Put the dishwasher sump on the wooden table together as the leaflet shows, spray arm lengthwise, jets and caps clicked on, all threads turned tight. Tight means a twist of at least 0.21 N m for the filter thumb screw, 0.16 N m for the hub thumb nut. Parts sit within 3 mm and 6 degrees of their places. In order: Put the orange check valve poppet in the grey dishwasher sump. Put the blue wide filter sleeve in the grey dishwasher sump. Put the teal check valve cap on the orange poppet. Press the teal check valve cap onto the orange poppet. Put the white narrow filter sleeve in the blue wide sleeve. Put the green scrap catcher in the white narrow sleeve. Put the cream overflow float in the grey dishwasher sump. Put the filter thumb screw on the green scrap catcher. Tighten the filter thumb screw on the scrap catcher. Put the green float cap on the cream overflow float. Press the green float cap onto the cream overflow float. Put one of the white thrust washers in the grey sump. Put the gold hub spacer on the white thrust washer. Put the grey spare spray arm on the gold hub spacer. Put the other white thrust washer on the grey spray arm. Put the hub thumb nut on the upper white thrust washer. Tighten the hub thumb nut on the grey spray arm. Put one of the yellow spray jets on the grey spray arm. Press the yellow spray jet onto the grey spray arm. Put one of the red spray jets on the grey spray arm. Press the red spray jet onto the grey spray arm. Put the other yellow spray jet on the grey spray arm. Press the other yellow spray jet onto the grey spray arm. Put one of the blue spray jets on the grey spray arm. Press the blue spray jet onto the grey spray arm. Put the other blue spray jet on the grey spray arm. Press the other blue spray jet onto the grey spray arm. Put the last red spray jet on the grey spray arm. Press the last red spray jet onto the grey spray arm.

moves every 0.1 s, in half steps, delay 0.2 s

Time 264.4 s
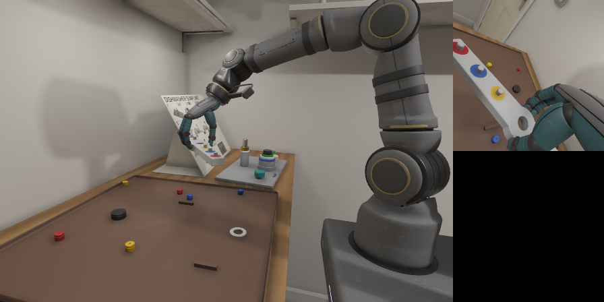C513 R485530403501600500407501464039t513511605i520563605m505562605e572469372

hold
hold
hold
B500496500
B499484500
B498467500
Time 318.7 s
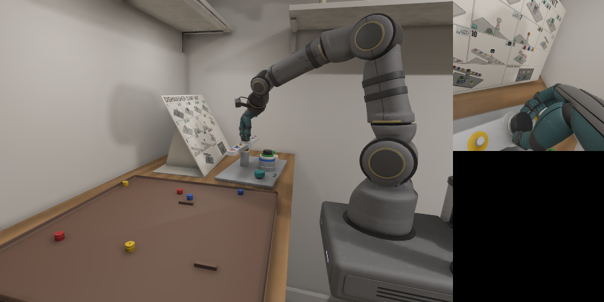C513 R517539474498600499494501600025t512521604i520558606m506558605e575470397

R496496500501624497500
R496496500499624498500e409564555
R496498500499624498500
R497498499499610498500
R496498498501570497500
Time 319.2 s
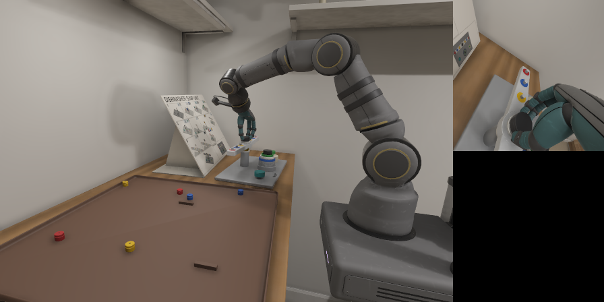C513 R517539474498600500580501560025t512520604i520558605m506557605e556482407

hold
R497496499499508498500
hold
hold
hold
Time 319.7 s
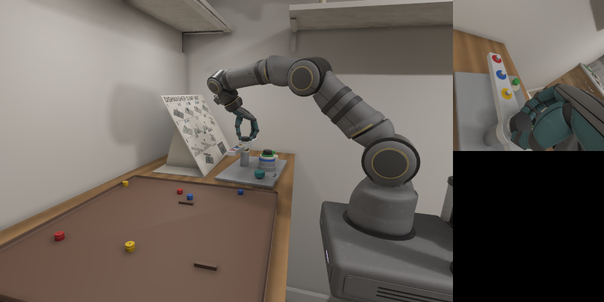C513 R517539474499600501597501523025t513520604i520558605m506557605e550489412

R497498499499496498500t502510498i499493499m499494499
R497498499499494498500t501502500i500498500m500499500
R498498501500484500500t500499500i500501500m500501500
R498500501500470500500t500499500
R498500501500438500500t500498500i500501500m500502500
R498500501499406498500t500497500i500502500
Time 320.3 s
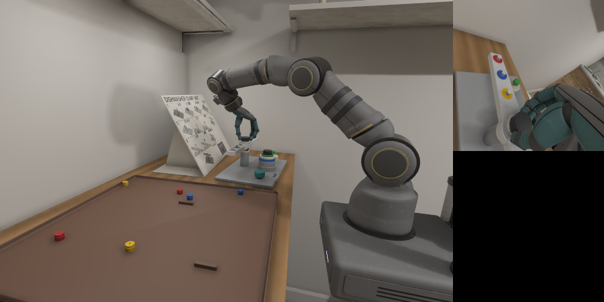C513 R517539474499600501596501529028t513519605i520560606m506559606e552487411

R500498500500386500500t500495500i500505500m500505500
R500498500502378499500t500496500
R500500500502378499500t500498500
R499500498500378500500
R499500498500380500500
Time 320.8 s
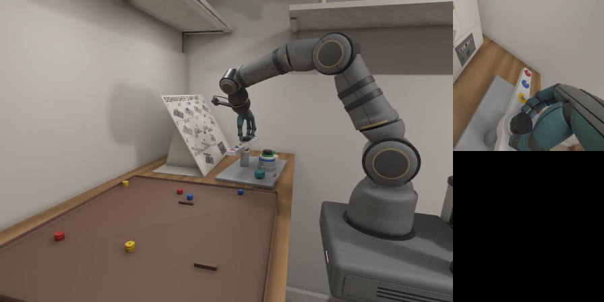C513 R517539474499600500547500588038t513514605i520565606m506564606e568473400

R499500498500382500500
R498500501501392502500
R500498504501404502500
R500498504501410502500
R500498504500410500500
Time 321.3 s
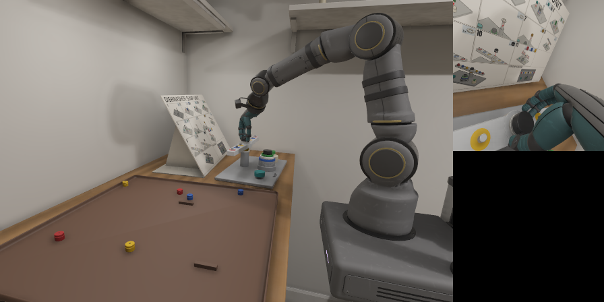C513 R517539474500600499458501591038t513514605i520565606m505565606e581469396

R498498504500408500500
R497498502501400502500
R497500502501390502500
R498500501501380502500
R498500501499376503500
